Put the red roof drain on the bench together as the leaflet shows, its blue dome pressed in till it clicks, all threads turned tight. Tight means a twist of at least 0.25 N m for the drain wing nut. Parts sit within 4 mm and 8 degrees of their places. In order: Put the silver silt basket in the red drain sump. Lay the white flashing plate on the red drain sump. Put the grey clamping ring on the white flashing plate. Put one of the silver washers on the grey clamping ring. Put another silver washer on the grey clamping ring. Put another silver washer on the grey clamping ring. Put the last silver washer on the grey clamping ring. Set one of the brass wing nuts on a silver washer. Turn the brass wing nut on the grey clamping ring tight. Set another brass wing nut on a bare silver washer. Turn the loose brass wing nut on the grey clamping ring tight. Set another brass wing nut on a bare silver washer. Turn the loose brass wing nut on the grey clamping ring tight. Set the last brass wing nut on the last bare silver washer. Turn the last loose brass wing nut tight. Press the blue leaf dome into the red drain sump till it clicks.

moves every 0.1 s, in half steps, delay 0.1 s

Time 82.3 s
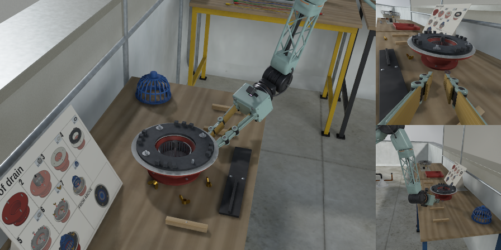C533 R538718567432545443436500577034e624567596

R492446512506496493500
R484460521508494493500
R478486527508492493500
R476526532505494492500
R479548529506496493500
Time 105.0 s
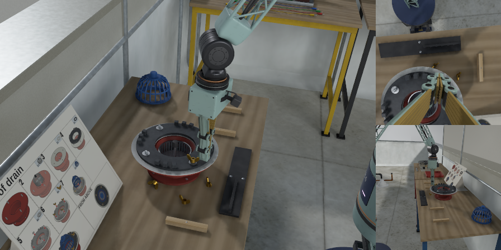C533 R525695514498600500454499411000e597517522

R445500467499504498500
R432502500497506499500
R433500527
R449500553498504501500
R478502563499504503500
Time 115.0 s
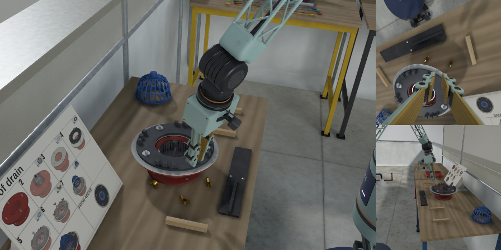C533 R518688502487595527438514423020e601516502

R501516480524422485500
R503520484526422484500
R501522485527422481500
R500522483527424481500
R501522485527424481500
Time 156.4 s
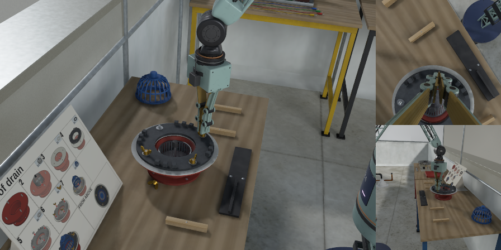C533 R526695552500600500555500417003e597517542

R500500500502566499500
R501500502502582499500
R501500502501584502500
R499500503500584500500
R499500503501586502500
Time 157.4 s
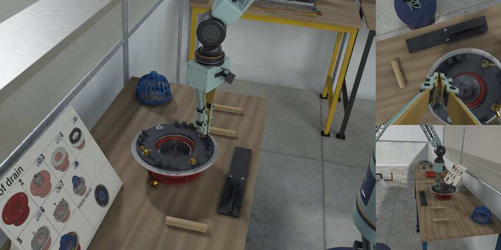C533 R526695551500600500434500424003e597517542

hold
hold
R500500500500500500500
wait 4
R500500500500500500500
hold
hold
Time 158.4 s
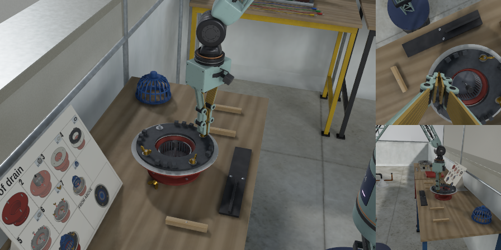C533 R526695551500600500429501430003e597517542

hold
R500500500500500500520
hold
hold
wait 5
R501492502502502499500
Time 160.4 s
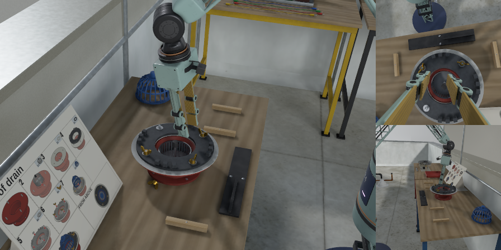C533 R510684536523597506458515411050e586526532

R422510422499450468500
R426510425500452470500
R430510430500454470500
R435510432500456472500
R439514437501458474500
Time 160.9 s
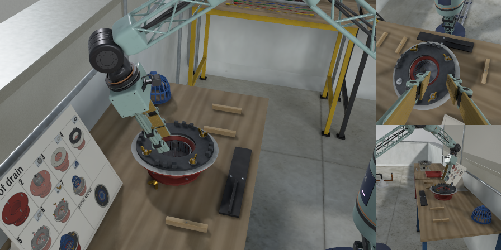C533 R491685517543588520504520402050e561554515

R445524443501460474500
R452538451501460474500
R460556459503458473500
R473576472502456471500
R480592482502454471500
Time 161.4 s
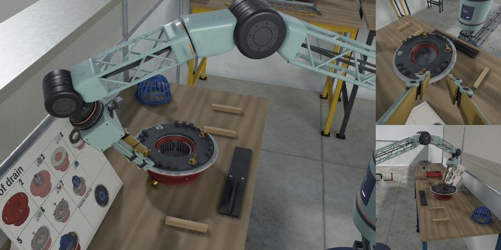C533 R478693504552577537542515411050e545588498

R489602493502454470500
R497596497502456471500
R501576502503464480500
R501550502503476486500
R501522502502486495500
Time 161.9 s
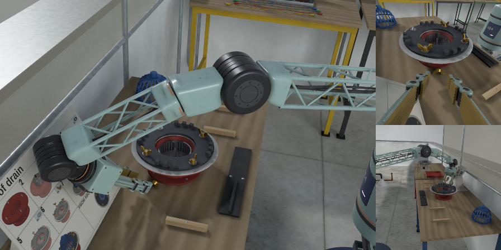C533 R476714503552565556572502431050e540619487

R500512500
hold
hold
hold
hold
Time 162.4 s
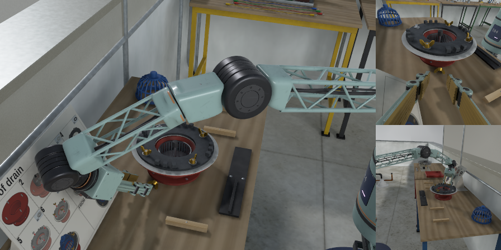C533 R476716503550564559575502434050e540621484

R507504506497502499500
R515508512497504499500
R524512525497504499500
R531514531496504500500
R532514535
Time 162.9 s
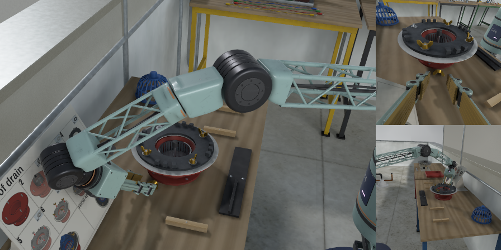C533 R480718506552564557574500432050e540618486

R528512530
R518508521
R511504513
hold
hold
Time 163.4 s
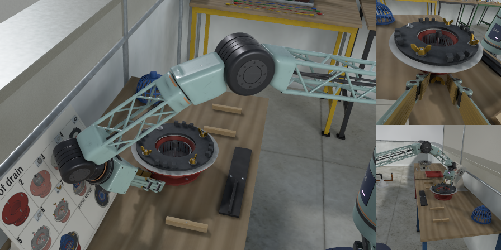C533 R485721512552565556573500432050e541608490

hold
R500498500500500500481
R500500500
hold
hold
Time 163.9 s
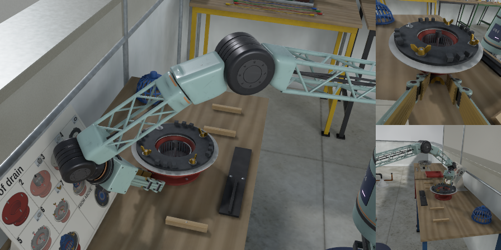C533 R485721512552565555573500432044e541608491

hold
hold
hold
R500500500500500500490
hold
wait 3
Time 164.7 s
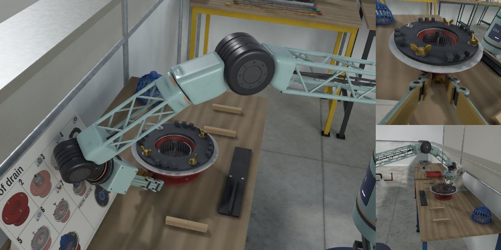C533 R485721512552565555573500432039e541608491

hold
R495496493
R489494487
R478490474
R470486464
R466480459499500503500
R467478463496500506500
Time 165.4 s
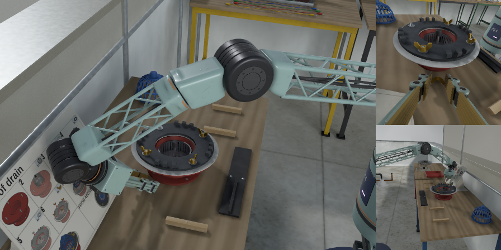C533 R481719507552565555573499431039e540613489

R478476474488500513500
R486476484479500518500
R493470494473500525500
R497470497470502528500
R499468498468502529500
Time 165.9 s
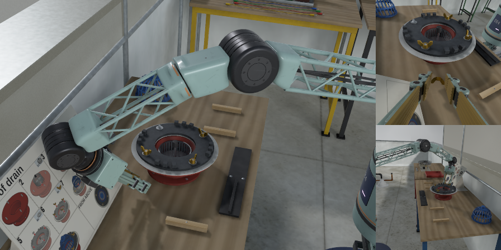C533 R476713501544576548573500432039e543602489

R497468499466502529500
R497468499464500530500
R499470498465500532500
R500478494465500532500
R498488490464502530500
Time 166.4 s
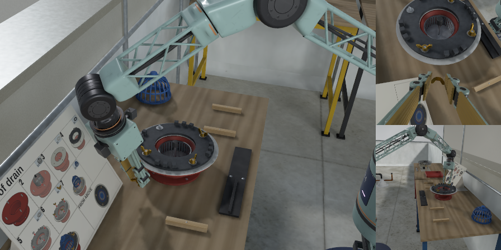C533 R476706501523594525573500432039e556566501

R499504485465500528500
R499514481465500528500
R501520478466500529500
R501522478466500529500
R501520480469500526500
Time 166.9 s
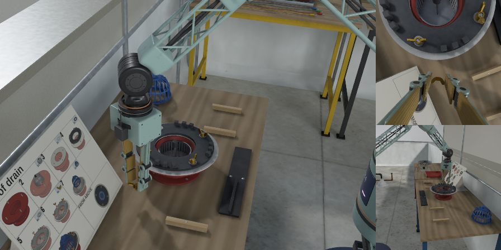C533 R476707497497600497573500432039e567546512

R500520483472500523500
R501516485475500520500
R500514489479500518500
R500514487482500515500
R500512487483498513500
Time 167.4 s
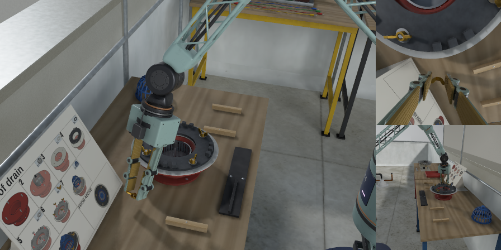C533 R476711493477594476573500431039e571541519

R500512489485498512500
R500510489485500512500
R498512490485500512500
R498516490485500512500
R497518492487500511500
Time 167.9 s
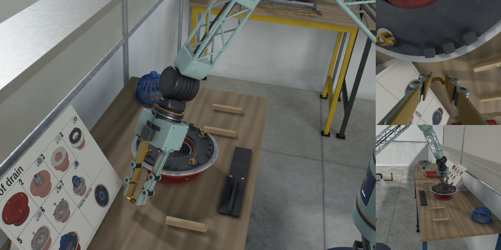C533 R477714490467588465573500431039e570542523

R498524494490500508500
R499526496494500507500
R499520498
R500512500500500500511
hold
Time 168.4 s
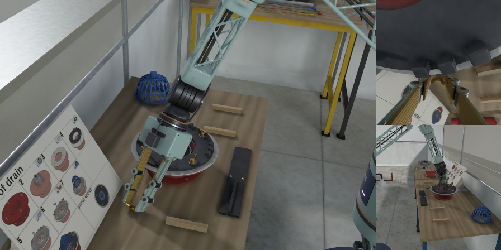C533 R476720489461583459573500431039e566547525

hold
hold
hold
hold
R502492499
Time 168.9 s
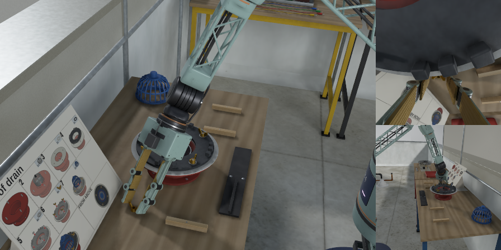C533 R476720489462583460573500431050e566547525

R502484499
R500474500502500499500
R500472500505500496500
R501476497507498491500
R502482499511498490500
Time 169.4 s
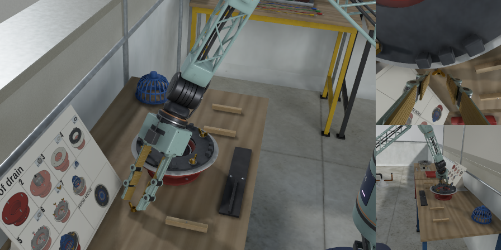C533 R476716489463584461573500431050e568544525

R500490500513500489500
R500492500512500487500
R497496499514500486500
R496500500516500486500
R496500495516500486500
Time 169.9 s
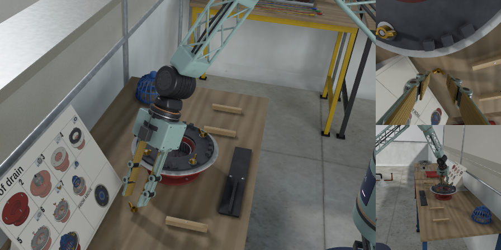C533 R476713489472591469573499432050e570541520

R494500496516502486500
R495502493519500482500
R495500491523500481500
R493500494526500478500
R493500494526500478500
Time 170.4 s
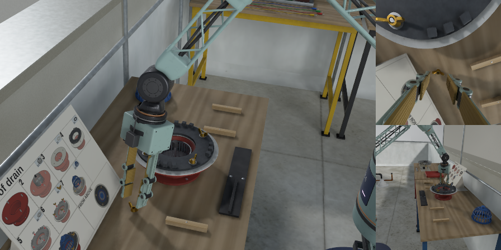C533 R475713487486598483573499432050e568545513

R492502496523500481500
R496500495517500487500
R499500496
R499502498504500499500
hold
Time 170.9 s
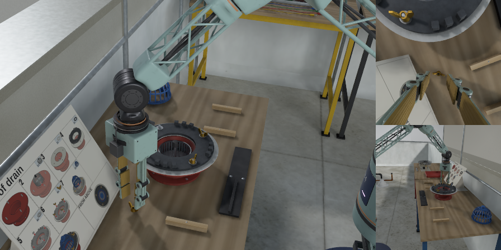C533 R474712486500600499573499432050e563553505

hold
R503508501500502500500
R505518502500504500500
R506532504500506500500
R503534503
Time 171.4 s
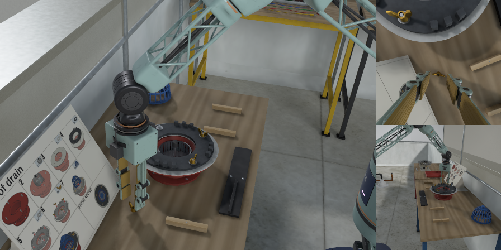C533 R474714486500600500572500431050e563554504

R501528502
R500516500
hold
hold
R500500500500500500482
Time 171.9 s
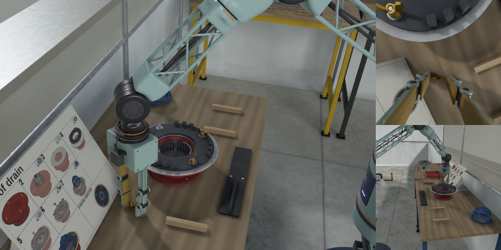C533 R474720487500600500571500429050e561557504

hold
hold
hold
hold
hold
R502500499500500500491
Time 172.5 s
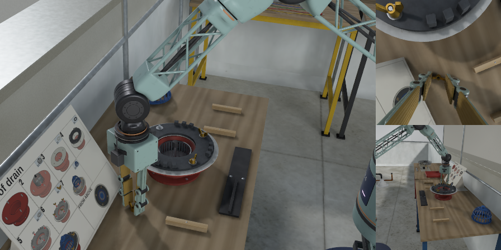C533 R474720487500600499571500429038e561557504

hold
R500500500
hold
hold
R501490504
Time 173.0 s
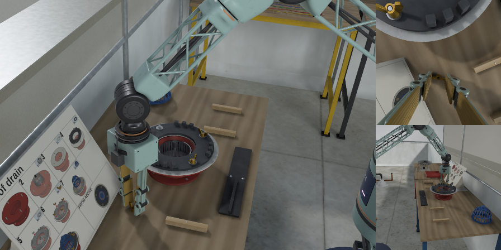C533 R474720487500600499571500429038e561557504

R502476510500502500500
R505450526500504500500
R507430542500508500500
R509412560500510500500
R512402572499512498500
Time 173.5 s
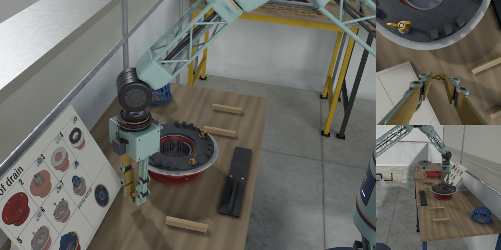C533 R475711491499600500569500427038e565550507

R514406580501512497500
R515414586501512497500
R514436597503514497500
R517458609503514497500
R519482621501514497500
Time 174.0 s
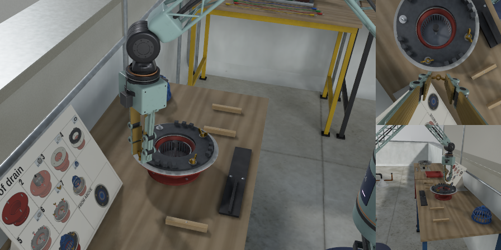C533 R479689512499600499560500420038e576536521

R522496624501512497500
R521506627501512497500
R521510622504512499500
R520516612504512499500
R515518594504510499500
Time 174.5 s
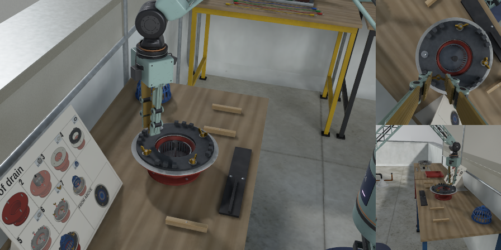C533 R484688544500600498551499414038e579533538

R509518565504508499500
R506514538
R504508516503502501500
hold
hold
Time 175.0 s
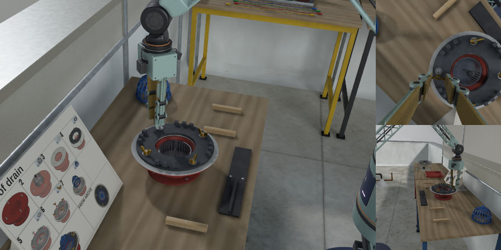C533 R487691559500600499546499411038e578534546

hold
R505502502
R512504504
R513504506
R510504505
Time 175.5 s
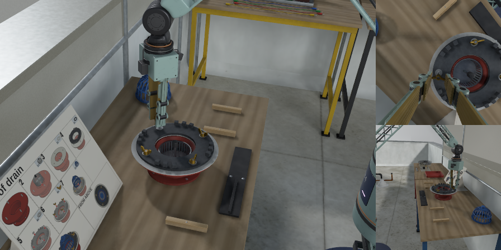C533 R488692559500600500545500411038e579533547

R506508504
R503514501
R500514500
R499510498
hold
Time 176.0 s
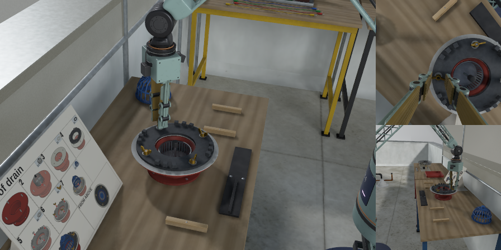C533 R489694560500600499545500411038e579534547

R500504500
hold
hold
R499502498500500500511
hold
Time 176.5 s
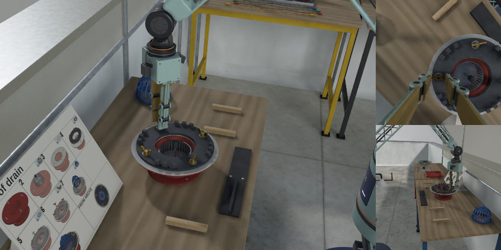C533 R490694560500600500545500411038e579534547

hold
hold
R495500498
R487500494502500499500
R477500489
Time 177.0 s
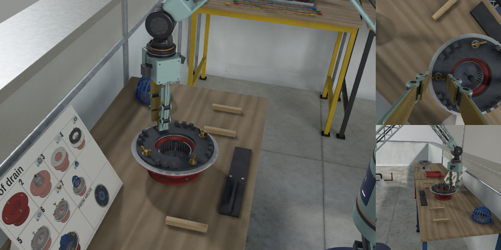C533 R489695560500600500545500411050e578534547

R469500486
R469500486500500500466
R476500487
R486500492
hold
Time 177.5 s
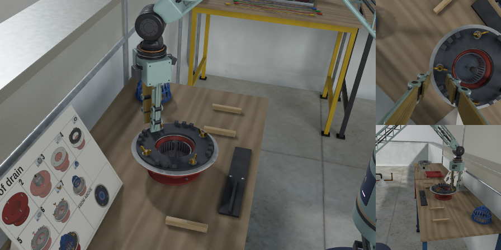C533 R483695557501600500545500411038e574538545

R497502499
hold
R500500500500500500484
hold
hold
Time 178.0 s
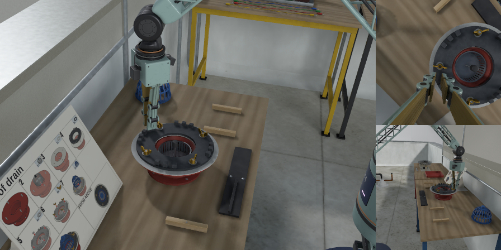C533 R482695556501600500545500411016e574538545

hold
hold
hold
R501500515500502500500
R503500542
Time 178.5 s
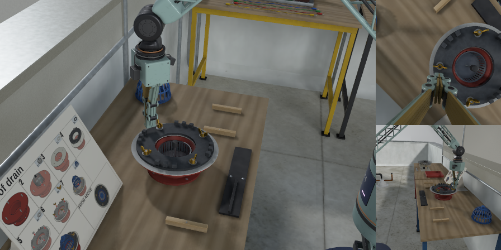C533 R482695556501600500545500411000e574538545

R517500558500504500500
R542500555500506500500
R560500531
R572500505500504500500
R561500475500504500500
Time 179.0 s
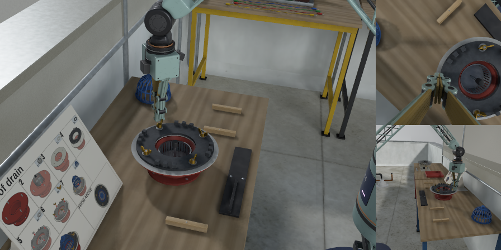C533 R491695567500600500542500409000e578535551

R539498449501506497500
R505498438501506497500
R473500438501504497500
R447500455499504498500
R430502479499504498500
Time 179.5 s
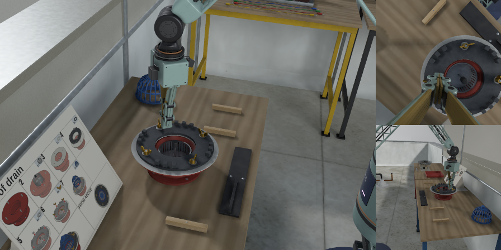C533 R494695555500600501538501407000e582530544

R431502510499504498500
R446502539498504501500
R476502558499506503500
R507502566
R541500553499504503500
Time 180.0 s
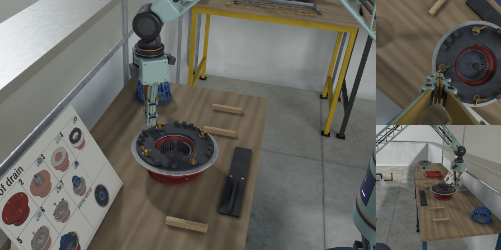C533 R482695561502600501534500406000e574539546

R564500534501504502500
R572498505501506502500
R563498475502506499500
R540500451501504497500
R509500437500504496500
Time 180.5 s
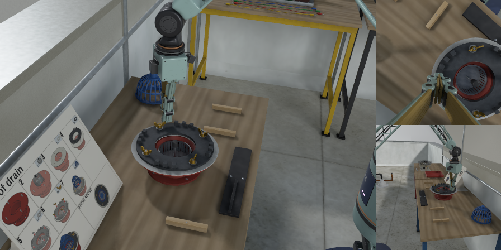C533 R496695564499600500529501404000e582531550

R478500440500504496500
R449500453499504498500
R431502481499504498500
R429502509497504499500
R445502537498504501500
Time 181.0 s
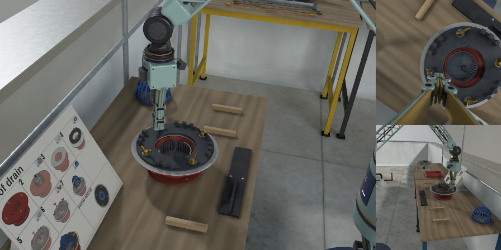C533 R487695554501600501526501403000e578534543

R475502558499506503500
R506500562
R540502556501504502500
R562500535501504502500
R573500507501506502500
